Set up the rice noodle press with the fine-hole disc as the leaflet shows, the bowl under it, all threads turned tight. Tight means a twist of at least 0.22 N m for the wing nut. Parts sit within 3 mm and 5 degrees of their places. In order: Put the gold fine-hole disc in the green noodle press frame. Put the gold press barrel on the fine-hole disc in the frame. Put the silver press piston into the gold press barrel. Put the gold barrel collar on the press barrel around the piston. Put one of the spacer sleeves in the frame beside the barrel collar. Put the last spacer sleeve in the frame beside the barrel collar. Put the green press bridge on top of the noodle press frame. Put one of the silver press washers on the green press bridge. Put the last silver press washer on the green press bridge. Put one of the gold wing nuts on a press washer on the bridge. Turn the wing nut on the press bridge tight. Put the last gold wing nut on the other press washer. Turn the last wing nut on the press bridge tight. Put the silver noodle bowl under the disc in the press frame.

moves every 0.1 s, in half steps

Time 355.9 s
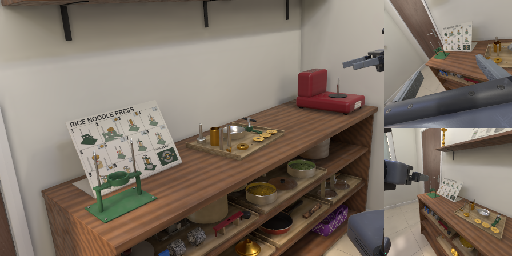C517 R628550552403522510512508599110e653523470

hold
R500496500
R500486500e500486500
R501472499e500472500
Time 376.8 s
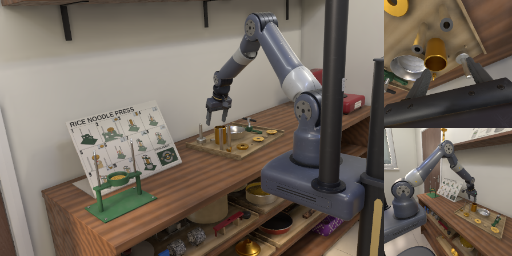C517 R520622654484594530412500453074e561514579

hold
hold
R509504505500516500500
R517510514500532500500
R519514518500538500500
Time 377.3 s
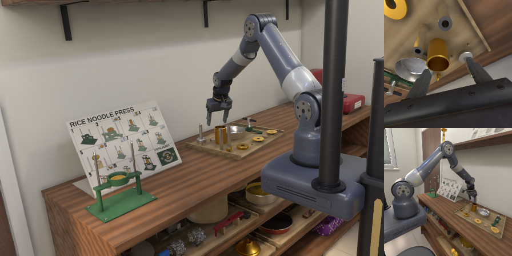C517 R522623656487594532407500463074e560515580

R520518517500538500500
R517530517501534501500
R514544517501528501500
R509550514500516500500
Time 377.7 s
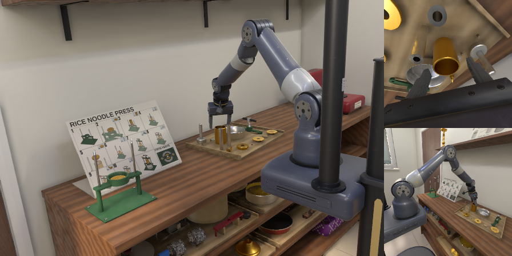C517 R525630660495594534401500488074e559521584

R504548510
R501534504
R500518503
R500506500
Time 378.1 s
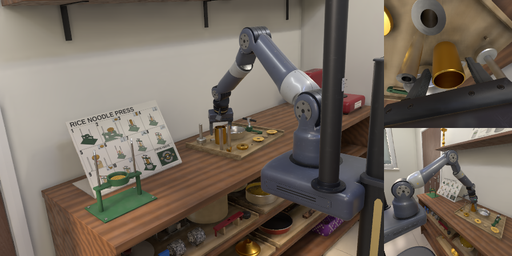C517 R525638662497594534400500490074e557526587

hold
hold
hold
R501498499500500500471
hold
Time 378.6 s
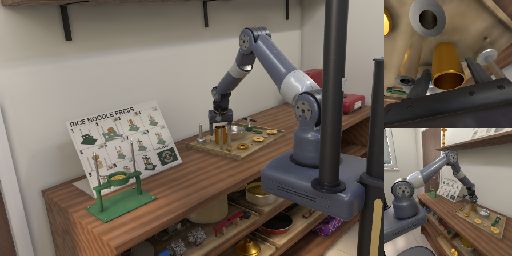C517 R525639662496594534400500490069e557526587

hold
hold
hold
hold
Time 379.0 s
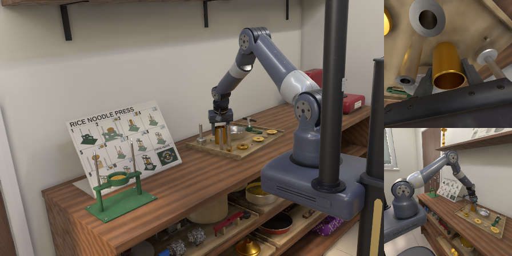C517 R525639662497594534400500490055e557526587

R501486499500500500490
R501466499500498500500
R496434493501492501500
R488404483501484501500
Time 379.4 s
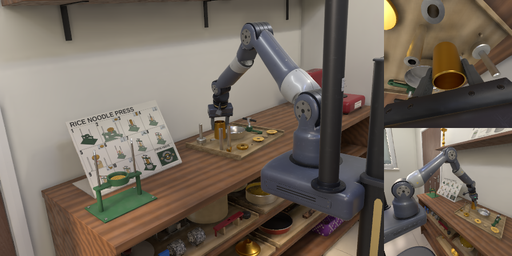C517 R524629661495594534401500486055e558522585

R477388469500478500500
R467386457500476500500
R458390443500474500500
R451396433500470500500
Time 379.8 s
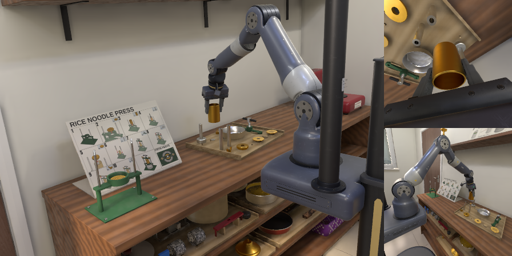C517 R517605650489594533405500467055e561508572

R446404426500468500500
R442410422500468500500
R439418416500468500500
R436430411500466500500
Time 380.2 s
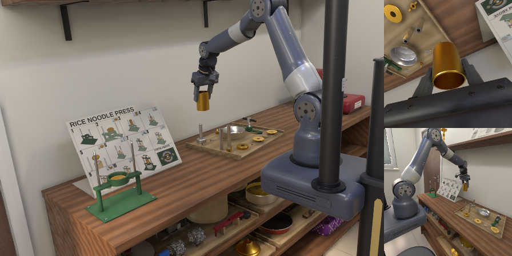C517 R504587633481594529416500445055e563499558

R430446405500466500500
R426464398500466500500
R424480394499464501500
R423490393499462501500
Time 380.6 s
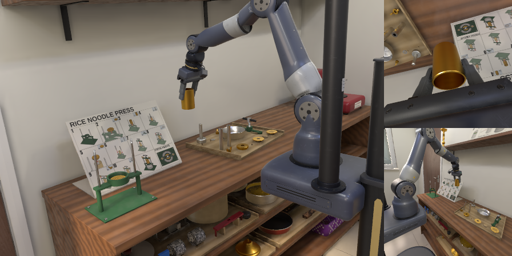C517 R487581611474594523434500425055e562495547

R423496395500464500500
R423498393500464500500
R424498391499464501500
R424498391499462501500
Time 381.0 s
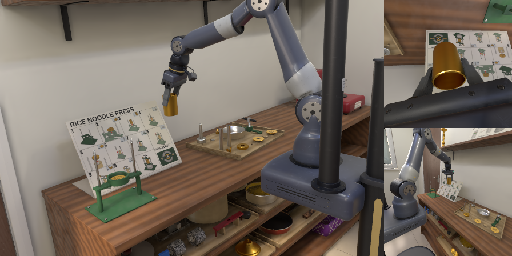C517 R471581588469594515456500410055e558495541

R424498394499462501500
R424498394499464501500
R426496392500464500500
R424496391500464500500
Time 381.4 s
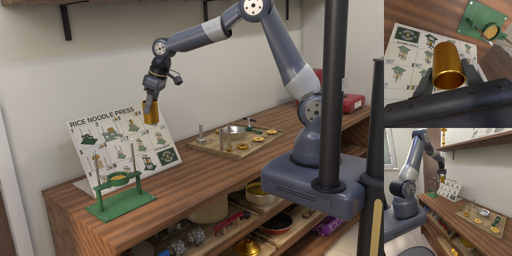C517 R454581564467594506483500402055e550497536

R426496395499466501500
R426498392499468501500
R429502395500468503500
R432512401500470503500
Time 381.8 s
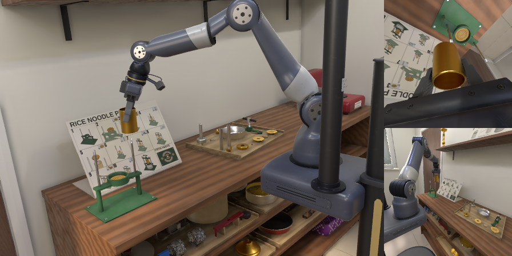C517 R437582541466594498507500400055e539503530

R442534413500472500500
R456564433500474500500
R474586458499476501500
R487598479499478501500
